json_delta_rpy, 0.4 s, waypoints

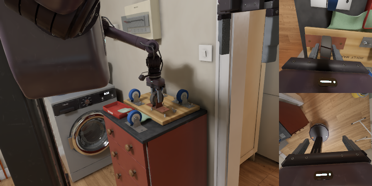R 395 -201 441, 0 0 -100, 0 -100 0, 110. L 395 441 116, 0 0 -100, -32 95 0, 41. Base. Camera 115 -538 513, 18 93 -33, 97 -22 -11

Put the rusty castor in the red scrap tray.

{"right": {"position": {"x": -0.3, "y": -0.9, "z": -0.1}}, "left": {"position": {"x": -23.2, "y": 22.4, "z": 69.8}, "rotation": {"roll": 0.0, "pitch": 0.1, "yaw": 1.5}, "grip": 0.28}, "base": {"forward": 0.0, "left": -0.1, "turn_left": 0.0}}
